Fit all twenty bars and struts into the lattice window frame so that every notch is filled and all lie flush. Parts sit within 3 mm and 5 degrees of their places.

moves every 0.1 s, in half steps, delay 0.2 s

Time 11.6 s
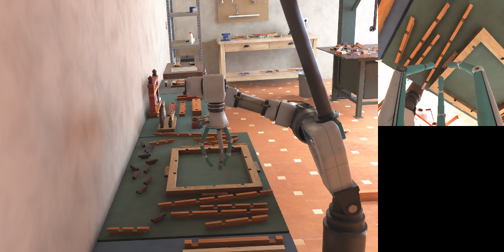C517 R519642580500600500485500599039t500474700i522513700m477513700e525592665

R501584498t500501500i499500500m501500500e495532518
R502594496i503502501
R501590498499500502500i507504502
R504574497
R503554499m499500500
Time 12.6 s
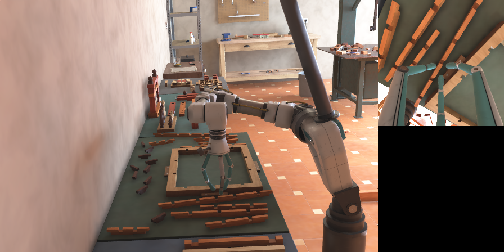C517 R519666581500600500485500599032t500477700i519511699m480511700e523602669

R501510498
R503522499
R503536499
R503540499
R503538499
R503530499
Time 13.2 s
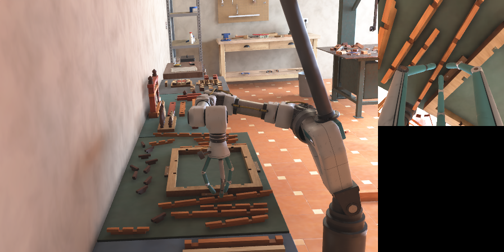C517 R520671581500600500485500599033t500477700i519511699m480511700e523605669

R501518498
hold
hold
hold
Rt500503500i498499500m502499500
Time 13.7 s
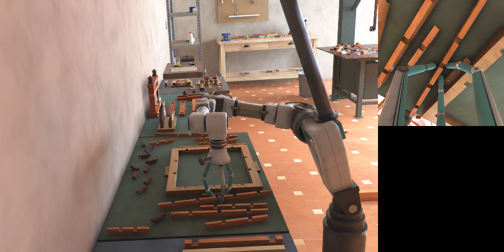C517 R519675581500600500485500599032t500477700i519511699m480511700e522607669

Rt500508500i493496500m507496500
Rt500512500i490494500m510494500
Rt500503500i498499500m502499500
Rt500507497i491495496m509495496
Rt500517492i480487490m520487490
Rt500527488i468481483m532481483
Rt500528488i475481486m526481486
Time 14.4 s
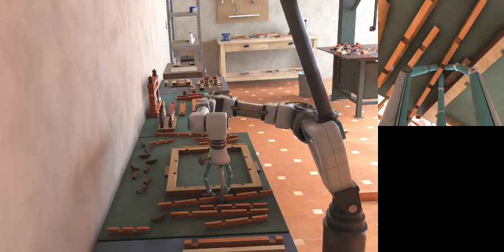C517 R519675581500600500485500599013t500486699i510507698m490507698e522607669

Rt500528488i478481487m522481487
Ri479480488m521480488
R503494499t500527489i479479488m521479488
R503480499t500526489
R503462499i480478487m520478487
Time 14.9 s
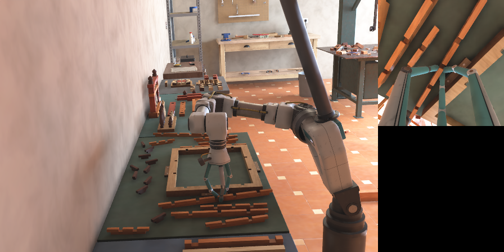C517 R519675581500600500485500599006t500488698i504506696m496507696e522607669

R502446496
R502440496
R502454496t500527489i481478488m519478488
R503474499
hold
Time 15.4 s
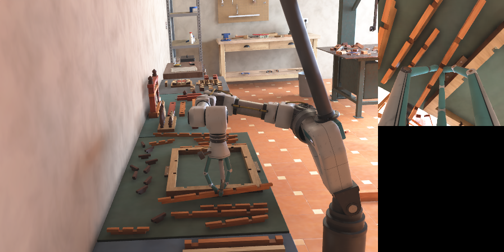C517 R520668581500600500485500599005t500487698i504506696m496506696e523603669

Ri482478488m518478488
Ri475482485m525482485
hold
R504490502500498500500
R504474509500494500500
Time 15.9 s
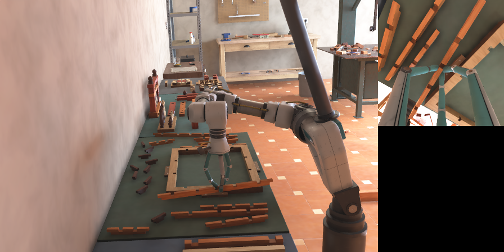C517 R520665581500600500485500599005t500487698i504506696m496506696e523602669

R510464525500484500500e512486529
R516466544500474500500
R522476563500466500500
R524486577500458500500
R526492585501454498500
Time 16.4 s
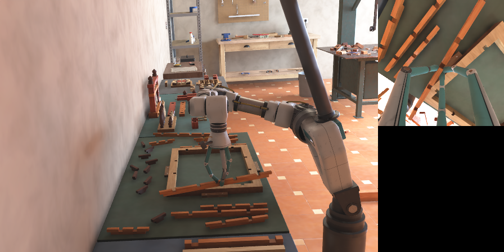C517 R521660587500600499473500596005t500487698i504506696m496506696e526600675

R529496589501450498500
R531498590501450498500
R531498590500450500500e550524591
R529498589500450500500e556524593
R528496591500450500500e562522590
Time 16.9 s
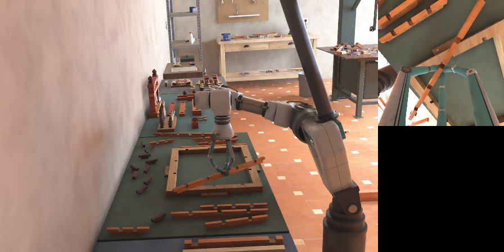C517 R527659606500600499442501581005t500487698i504506696m496506696e533604693

R528498591501450498500e564526586
R528498591501450498500e569526585
R529498589500450500500
R531496590500450500500
R531496590500450500500
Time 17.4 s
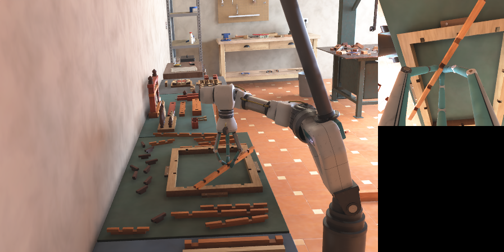C517 R532659625501600498417501555005t500487698i504506696m496506696e547609710

R531496590500450500500
R529498589500450500500
R528498586500450500500
R526504581500454500500
R524512573500460500500e598516550
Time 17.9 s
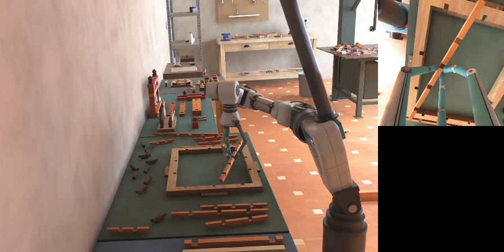C517 R538659644501600498403501522005t500487698i504506696m496506696e565614725

R519522555500468500500
R513530536500480500500
R507528517501488498500
hold
hold
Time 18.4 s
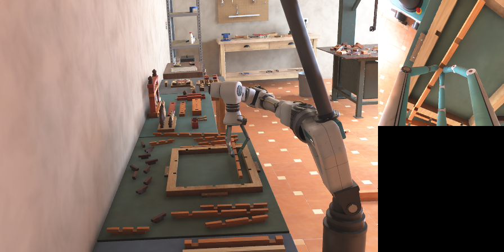C517 R542663655501600498400501502005t500487698i504506696m496506696e579616732

hold
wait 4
R500496496499500502500
hold
hold
hold
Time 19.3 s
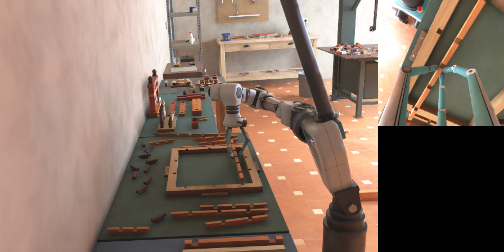C517 R542665656502600498400502500005t500487698i504506696m496506696e580617732

R504506497497500501500
R505516496
R505520496497500501500
R504516497
R503512499
R502508501
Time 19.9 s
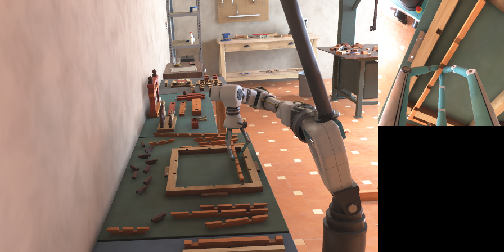C517 R542668655501600496400501500005t500487698i504506696m496506696e582618733

R501504503
R501502503
R502504501
R502506496
R502506496
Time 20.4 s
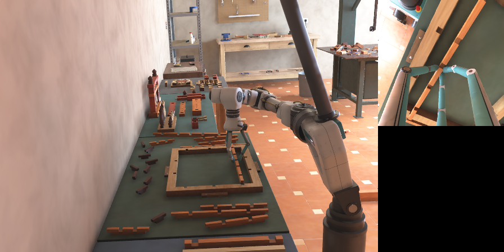C517 R542670656501600496400501500005t500487698i504506696m496506696e583619733

R501504494
R503502495m525482485
R505500496
R506498496
R509498496
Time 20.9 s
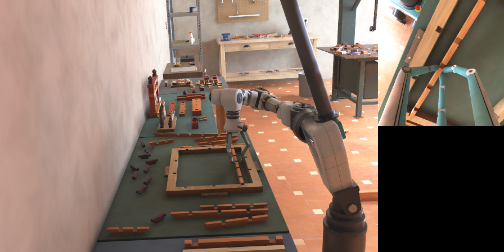C517 R542671656501600496400501500005t500487698i503506696m496506696e583619733

R506498496
R504498500
R502498501
R500500500
R498500499
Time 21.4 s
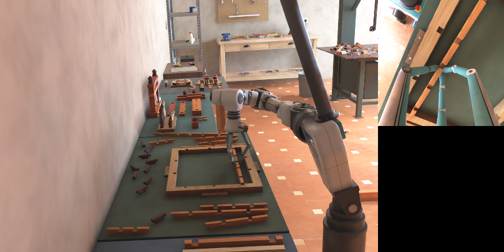C517 R542671656501600496400501500005t500487698i503506696m496506696e583619734

R496500498
R498500495
R501502494
R500506496
R504506497
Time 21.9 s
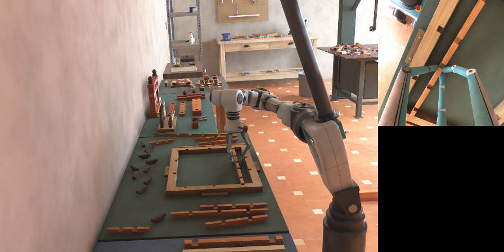C517 R542672656501600496400501500005t500487698i504506696m496506696e583619734

R503504499
hold
hold
hold
Rt500520493i481486490m519486490
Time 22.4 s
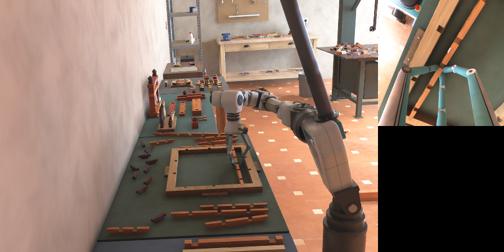C517 R542673656501600496400501500005t500487698i504506696m496506696e584620734

Rt500507498i493495497m507495497
Rt500499500i501500500m499500500
Rt500499500i501501500m499501500
Rt500499500i501501500m499501500
Rt500499500i502501500m498501500
Rt500497500i503501500m497501500
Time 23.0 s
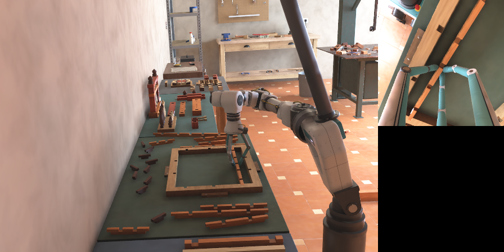C517 R542673656501600496400501500010t500485698i505508697m494508697e584620734

hold
Ri504501500m496501500
Ri506501501m494501501
Rt500499501i507501502m493501502
Ri506501502m494501502
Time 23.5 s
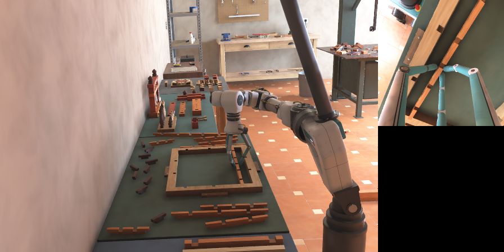C517 R542673656501600496400501500017t500482699i510509697m490509697e584620734

Ri504501501
Rt500499500
Rm499500500
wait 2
R499496497t500499500i501500500m499501500
R499492497
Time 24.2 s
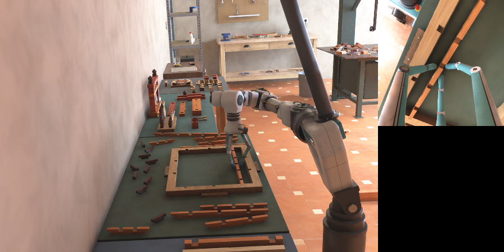C517 R542673656501600496400501500027t500480699i517510699m483510699e584620734

R499476497
R500456500500502500500i501500500m499500500
R495434513500508500500
R489424530500516500500
R476436560501528498500
R467456586503538499500
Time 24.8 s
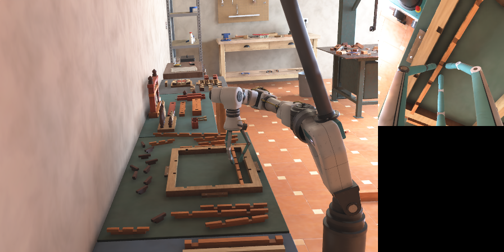C517 R542668656501600496400501501030t500479699i518510699m482511699e583619733

R460478605503546499500
R458490613504550500500
R457496615504550500500
R457498615504550500500
R457498615504550500500
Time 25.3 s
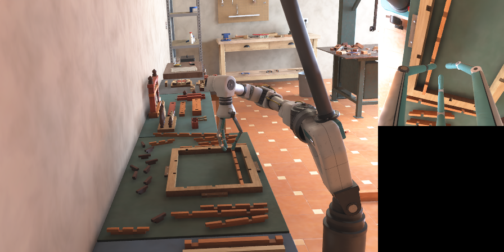C517 R534659674501600496404502527030t500479699i519510699m481511699e592618736

R457496615504550502500
R457496615504550502500
R457496615504550502500
R457498615504550502500
R457498615504550502500
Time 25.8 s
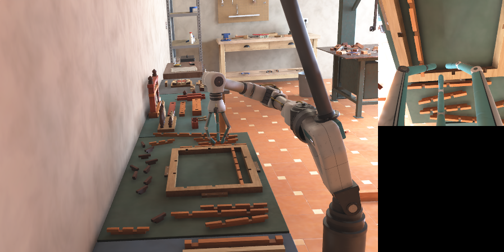C517 R525659698500600498420502560030t500479699i519510699m481511699e599618737

R457496615504550502500
R457496615504550502500e480494499
R456496612504550500500e475492496
R456496612505550503500
R456496612505550503500
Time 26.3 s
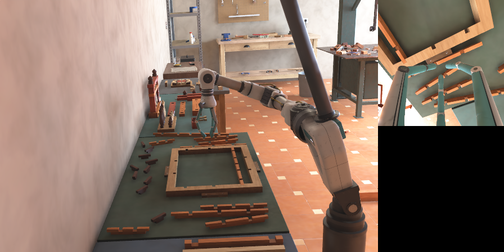C517 R514659725499600499450501586030t500479699i519510699m481511699e597618737

R457498615505550503500
R457498615504550502500
R457498615504550502500
R459498611503550504500
R459502607504548505500
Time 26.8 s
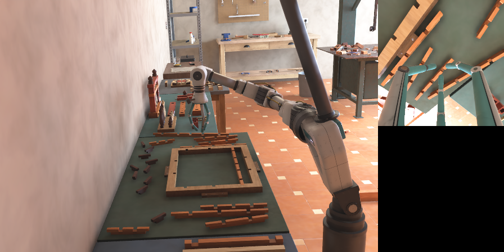C517 R505659750499600501484499599030t500479699i519510699m481511699e588616735

R463514594504542505500
R471528575504534502500
R482538549504522502500
R491538527504512502500
R497526510
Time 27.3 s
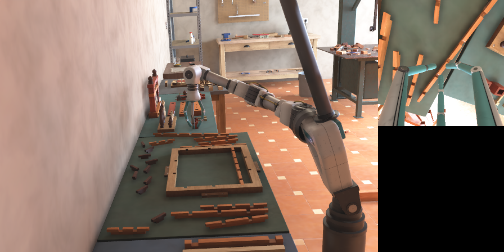C517 R497663770498600502515498599030t500479699i519510699m481511699e576614731

hold
R502500496
hold
hold
hold
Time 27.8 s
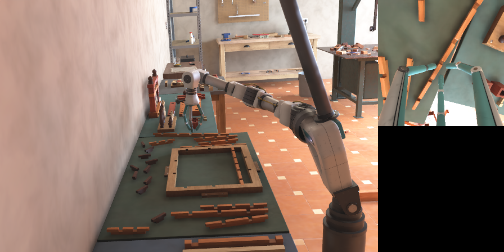C517 R496667773498600503518497598030t500479699i519510699m481511699e576615731

hold
hold
R505496496
hold
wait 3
R504514497500502500500t500498500i501501500m499501500
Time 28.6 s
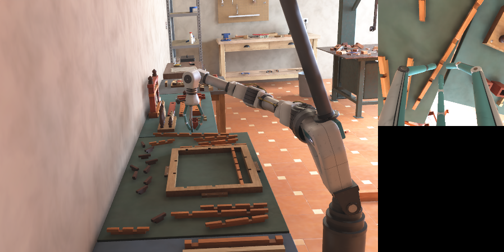C517 R496667773498600503518497598030t500479699i519510699m481511699e577616731

R503530499
R503540499
R501536498
R502524496
hold
hold
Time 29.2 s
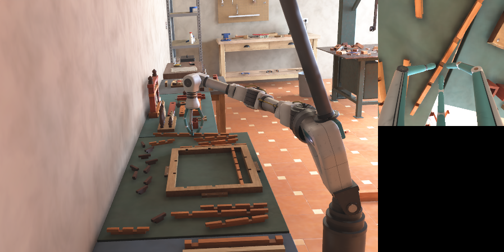C517 R496674773498600503519497598033t500477699i520511699m480511699e578618732

hold
hold
Rt500505500i496497500m504497500
Rt500511500i491495500m509495500
Rt500512500i490494500m510494500
Rt500503499i496498499m504498499
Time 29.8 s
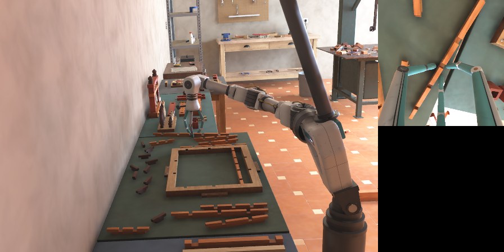C517 R496675773498600503519497598028t500480699i518510699m482510699e578618732

Rt500510495i487492494m512492494
Rt500520490i476484487m524485487
Rt500527488i469481483m531481483
Ri477482487m523482487
Rt500527490i477481487m522481488
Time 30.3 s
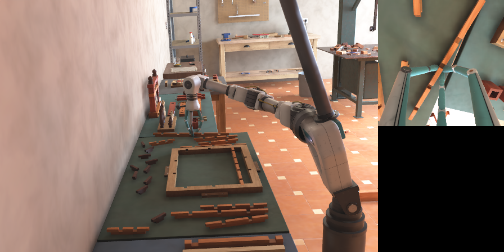C517 R496675773498600503519497598006t500487697i504506696m496506696e578618732

hold
R504486497t500527489i478480486m521480487
R504468497
R502450496
R503438495t500526489i478479486m520479487
R503444495
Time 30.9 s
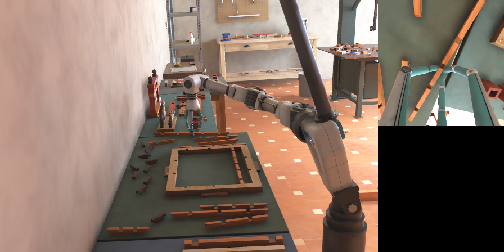C517 R496673773498600503519497598005t500487698i504506696m496506696e577617731

Ri479478487m520478487
R504482497
hold
Ri475483485m525483485
hold
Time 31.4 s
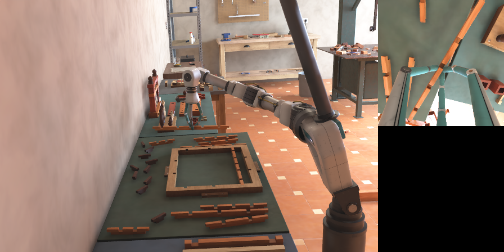C517 R496665773498600503519497598005t500486698i504505696m496505696e576615731

R503494495
R500482487500504500500m525482486
R500470473500508500500
R499464445500516500500
R497468418500526500500
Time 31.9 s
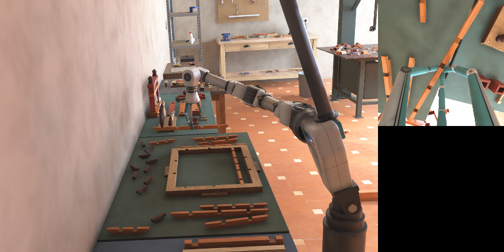C517 R496664773498600503519497598005t500487698i504506696m496506696e576614731

R496478390499534502500
R496488372499540502500
R495494360499542502500e509512505
R494496358499544502500e502506501
R495496356497546501500
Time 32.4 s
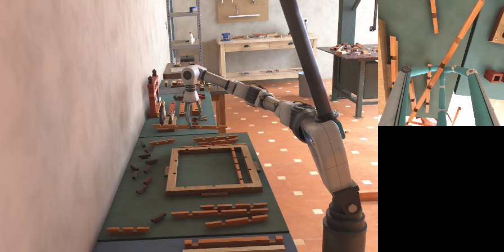C517 R494659753498600504540497592005t500487698i504506696m496506696e580616732

R493496355497546501500
R492496357497546501500
R492498357499546502500
R494496358498546504500
R494496358499546502500
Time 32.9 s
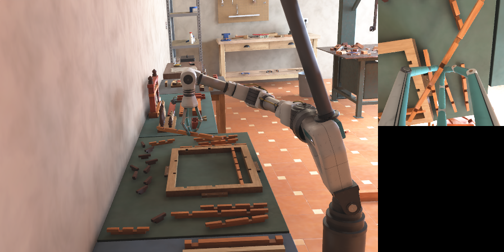C517 R493659724498600505567498574005t500487698i504506696m496506696e577617731

R494496358497546501500e451500477
R492496357497546501500e445496472
R492496357499546502500e446486470
R494496358499546502500e441482466
R494496358499546502500e440472460
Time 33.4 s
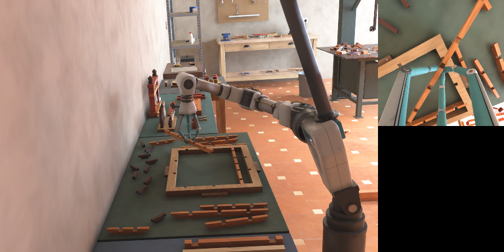C517 R491659697498600505586499551005t500487698i504506696m496506696e569617727

R494498358499544502500e439476457
R493498360499544502500e440468454
R495502365499542502500e437472448
R495510383499538502500
R495518403499532502500
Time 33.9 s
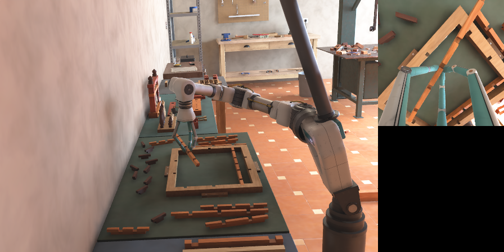C517 R489659668498600505598500522005t500487698i504506696m496506696e556611719

R498526434499522502500
R500528460499514502500
R501520480
hold
hold
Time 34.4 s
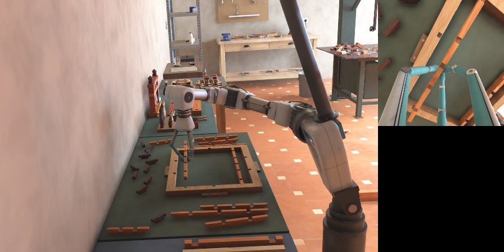C517 R488664649499600505600501501005t500487698i504506696m496506696e547610711

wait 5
R503498499
hold
hold
R502506501503500499500
R502514501
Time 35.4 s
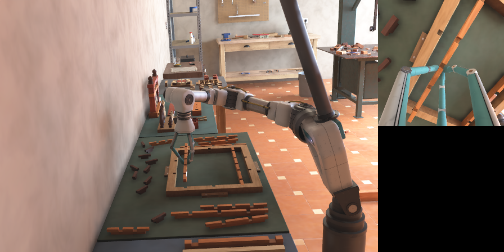C517 R488665649498600505600502499005t500487698i504506696m496506696e547611711

R503520499
R501518498503500499500
R502510496
R503506495
R504502493
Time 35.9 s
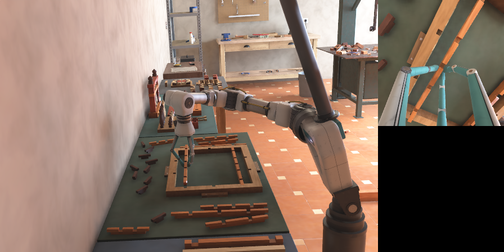C517 R488669649499600507600501499005t500487698i504506696m496506696e546612710

R504502493
R503504495
R501506498
R502506501
R502506501
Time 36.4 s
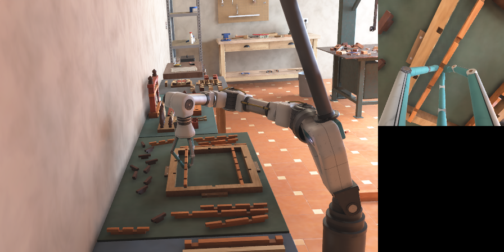C517 R488670648499600507600501499005t500487698i504506696m496506696e546612710

R500502500
R498500499
R496498500
hold
R497498496
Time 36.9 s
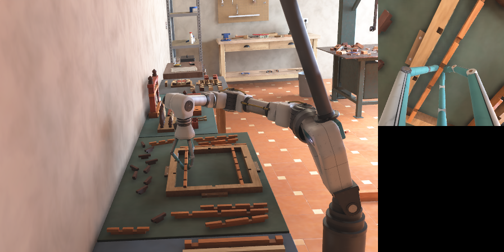C517 R488671649499600507600501499005t500487697i504506696m496506696e546613710

R500500496t500526490
R503500495
R505500496
R506500496
R507502499
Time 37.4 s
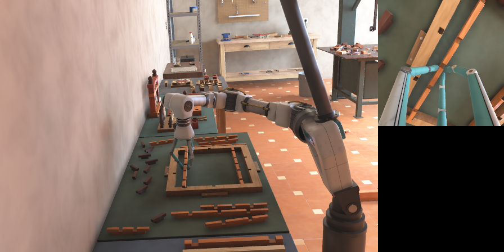C517 R487672648499600507600501499005t500487697i504506696m496506696e546613710

R504502500
R504502502
R499504502
R500504500
R500502500
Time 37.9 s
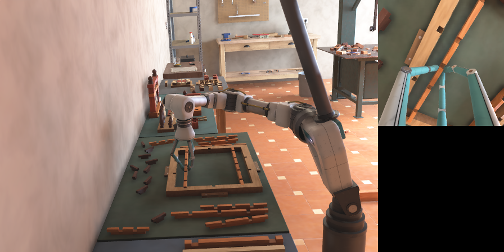C517 R488673648499600507600501500005t500487697i504506696m496506696e546614710

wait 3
Rt500513496i487490494m513490494
Rt500499500i500500501m500500501
Ri501500500m499500500
Rt500499500i501501500m499501500
Rt500499500i501500499m499500499
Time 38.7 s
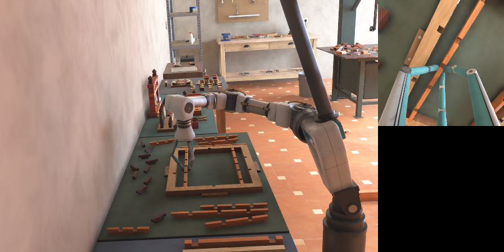C517 R488673648499600507600501500009t500485698i505508697m495508697e546614710

R501498498t500498499i502501499m498501499
Rt500497499i503501499
Rt500499500m498500500
Rt500501500i501500500
hold
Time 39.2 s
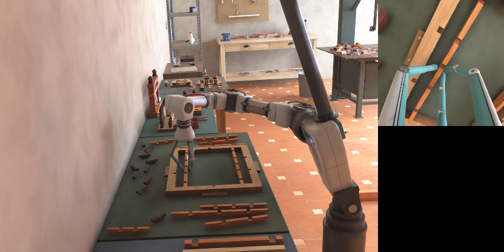C517 R488674649499600507600501499015t500483697i507509696m492509696e546614710

hold
Rt500501500
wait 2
Rt500497501i506501501m494501501
R504492497500502500500t500495502i508501502m492502502
R504476497i508501503m492501502
R505456496500500500500t500497501i505501502m495501502
R506434488500494500500
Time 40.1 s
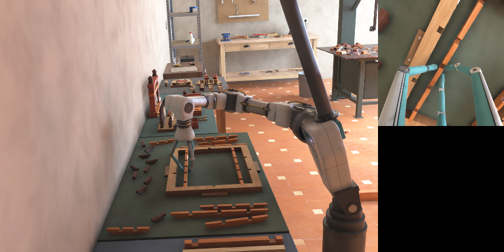C517 R488673649499600507600501499023t500481699i514510698m486510698e546614710

R515424474500486500500i502500500e493464487
R528434449498474499500m499500500e489454481
R542454427499464497500t500499500e484456474
R549476413499456497500e479474471
R552490407499452497500e473488466
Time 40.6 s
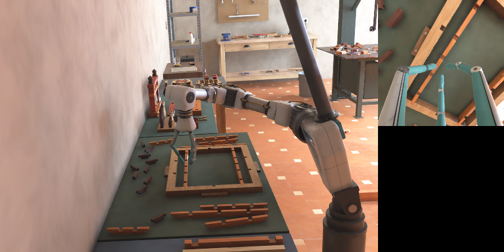C517 R490661644499600506600501508029t500479699i518510699m482511699e545608708

R553496406497450496500e471496465
R551496405497450496500
R551496405497450496500
R553498406497452496500
R553498406497452496500
